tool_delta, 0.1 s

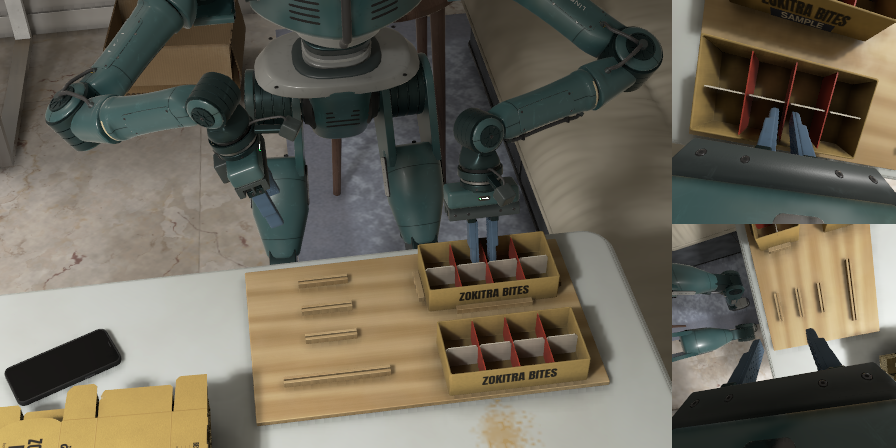R -139 1096 1248, 31 95 5, 12 1 -99, 60. L 184 1253 1288, 4 94 -33, -99 1 -12, 16. Base. Camera 1301, -3 67 74, 100 4 0

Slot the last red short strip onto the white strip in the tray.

R500500500 L503500492500500500500 B500500500
